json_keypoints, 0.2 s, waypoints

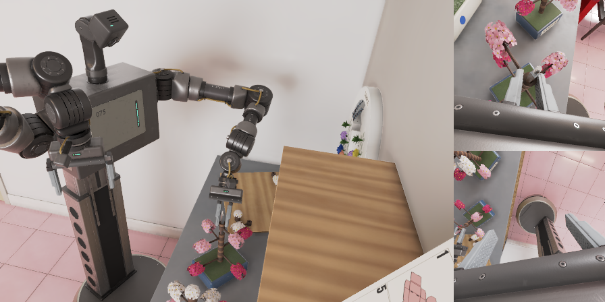R 362 -283 540, 0 0 -100, -60 -80 0, 110. L 518 78 238, 31 -59 -75, -89 -46 0, 20. Base. Camera 1014 -626 1086, -48 69 -54, 80 60 5
{"right": {"points": [362.2, -282.8, 660.2, 401.6, -231.1, 540.2, 323.0, -334.6, 540.2]}, "left": {"points": [481.3, 148.6, 327.3, 500.4, 68.4, 237.8, 536.2, 87.1, 237.8]}, "base": [0.0, 0.0, 0.000]}

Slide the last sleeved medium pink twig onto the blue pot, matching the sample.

{"right": {"points": [362.2, -282.4, 660.0, 401.4, -230.5, 540.0, 323.1, -334.3, 540.0]}, "left": {"points": [481.2, 148.5, 304.6, 502.0, 69.0, 215.3, 534.7, 86.0, 215.3]}}
